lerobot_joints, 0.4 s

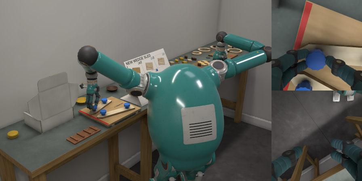R joints 137 119 -100 127 111 -98 -54, 318 -398 168, 0 0 -100, 0 100 0, 49, tips 0 -34 146, 12 32 147, -12 32 147. L joints 59 138 -62 136 -67 57 -26, 255 446 63, 0 0 -100, 75 -66 0, 27, tips 0 23 145, 12 -21 146, -12 -22 146. Torso joints 437. Base. Camera -1369 654 865, 88 -25 -40, -28 -96 0
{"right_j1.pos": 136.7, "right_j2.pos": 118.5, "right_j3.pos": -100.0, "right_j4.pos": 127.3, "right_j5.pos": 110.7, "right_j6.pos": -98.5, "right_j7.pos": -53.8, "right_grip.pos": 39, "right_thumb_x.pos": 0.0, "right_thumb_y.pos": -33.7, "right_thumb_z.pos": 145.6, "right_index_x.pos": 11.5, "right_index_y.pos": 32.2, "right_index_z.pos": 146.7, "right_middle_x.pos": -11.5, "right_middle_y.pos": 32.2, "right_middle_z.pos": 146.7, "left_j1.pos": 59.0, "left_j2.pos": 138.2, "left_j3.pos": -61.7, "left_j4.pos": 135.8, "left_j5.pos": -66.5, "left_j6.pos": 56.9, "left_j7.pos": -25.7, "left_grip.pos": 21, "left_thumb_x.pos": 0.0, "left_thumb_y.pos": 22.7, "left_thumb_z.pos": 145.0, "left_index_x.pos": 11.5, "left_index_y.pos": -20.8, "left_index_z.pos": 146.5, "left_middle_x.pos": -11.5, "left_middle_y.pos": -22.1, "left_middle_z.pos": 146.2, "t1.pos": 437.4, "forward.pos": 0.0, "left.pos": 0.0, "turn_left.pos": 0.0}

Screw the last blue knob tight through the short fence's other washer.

{"right_j1.pos": 136.7, "right_j2.pos": 118.3, "right_j3.pos": -100.0, "right_j4.pos": 127.2, "right_j5.pos": 110.7, "right_j6.pos": -98.4, "right_j7.pos": -53.6, "right_grip.pos": 39, "right_thumb_x.pos": 0.0, "right_thumb_y.pos": -33.3, "right_thumb_z.pos": 145.7, "right_index_x.pos": 11.5, "right_index_y.pos": 32.5, "right_index_z.pos": 146.7, "right_middle_x.pos": -11.5, "right_middle_y.pos": 32.5, "right_middle_z.pos": 146.7, "left_j1.pos": 61.6, "left_j2.pos": 136.4, "left_j3.pos": -64.5, "left_j4.pos": 136.0, "left_j5.pos": -69.2, "left_j6.pos": 57.4, "left_j7.pos": -55.1, "left_grip.pos": 9, "left_thumb_x.pos": 0.0, "left_thumb_y.pos": -0.5, "left_thumb_z.pos": 134.9, "left_index_x.pos": 11.5, "left_index_y.pos": -2.8, "left_index_z.pos": 139.4, "left_middle_x.pos": -11.5, "left_middle_y.pos": -4.0, "left_middle_z.pos": 140.0, "t1.pos": 437.2, "forward.pos": 0.0, "left.pos": 0.0, "turn_left.pos": 0.0}
